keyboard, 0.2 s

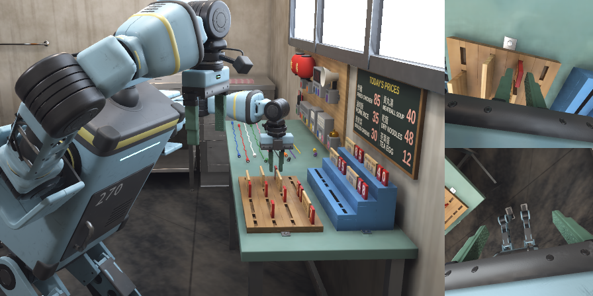R -31 208 868, 0 100 0, -41 0 -91, 110. L 183 501 1532, 1 100 0, 100 -1 2, 22. Base. Camera 541, 0 27 96, 100 1 0

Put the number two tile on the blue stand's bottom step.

L> f2
